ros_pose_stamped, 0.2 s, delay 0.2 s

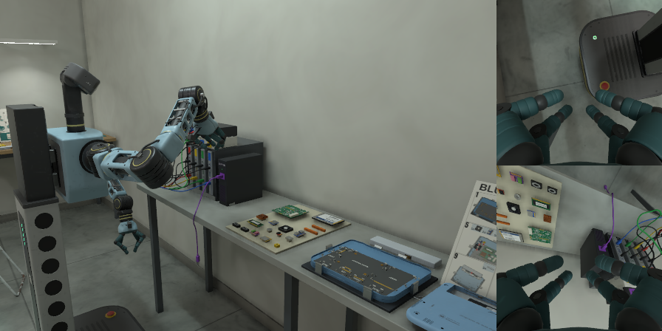R 433 -337 1056, 50 19 -85, -34 94 0, 36, tips 19 -26 111, 19 26 111, -19 18 131, -19 -19 131. L 258 119 530, -6 -39 -92, -98 20 -2, 37, tips 19 27 111, 19 -26 111, -19 -18 131, -19 18 131. Base. Camera -317 -1495 1324, 60 77 -24, 79 -62 -1
right_pose: {position: {x: 0.4328, y: -0.3370, z: 1.0555}, orientation: {x: -0.167, y: 0.947, z: 0.050, w: 0.270}}
right_gripper: {position: 0.0364}
right_thumb: {thumb_x: 0.0186, thumb_y: -0.0262, thumb_z: 0.1106}
right_index: {index_x: 0.0186, index_y: 0.0264, index_z: 0.1107}
right_middle: {middle_x: -0.0186, middle_y: 0.0180, middle_z: 0.1309}
right_ring: {ring_x: -0.0186, ring_y: -0.0186, ring_z: 0.1312}
left_pose: {position: {x: 0.2579, y: 0.1194, z: 0.5297}, orientation: {x: 0.619, y: -0.759, z: 0.134, w: 0.151}}
left_gripper: {position: 0.0367}
left_thumb: {thumb_x: 0.0186, thumb_y: 0.0266, thumb_z: 0.1111}
left_index: {index_x: 0.0186, index_y: -0.0263, index_z: 0.1109}
left_middle: {middle_x: -0.0186, middle_y: -0.0181, middle_z: 0.1311}
left_ring: {ring_x: -0.0186, ring_y: 0.0183, ring_z: 0.1313}
base: {forward: 0.0000, left: 0.0000, turn_left: 0.000}

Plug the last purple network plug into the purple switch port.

right_pose: {position: {x: 0.4328, y: -0.3371, z: 1.0554}, orientation: {x: -0.167, y: 0.947, z: 0.050, w: 0.271}}
right_gripper: {position: 0.0365}
right_thumb: {thumb_x: 0.0185, thumb_y: -0.0263, thumb_z: 0.1106}
right_index: {index_x: 0.0186, index_y: 0.0266, index_z: 0.1108}
right_middle: {middle_x: -0.0186, middle_y: 0.0183, middle_z: 0.1303}
right_ring: {ring_x: -0.0186, ring_y: -0.0184, ring_z: 0.1309}
left_pose: {position: {x: 0.2860, y: -0.0076, z: 0.5123}, orientation: {x: 0.734, y: -0.603, z: 0.260, w: 0.175}}
left_gripper: {position: 0.0371}
left_thumb: {thumb_x: 0.0186, thumb_y: 0.0267, thumb_z: 0.1112}
left_index: {index_x: 0.0186, index_y: -0.0268, index_z: 0.1114}
left_middle: {middle_x: -0.0186, middle_y: -0.0180, middle_z: 0.1312}
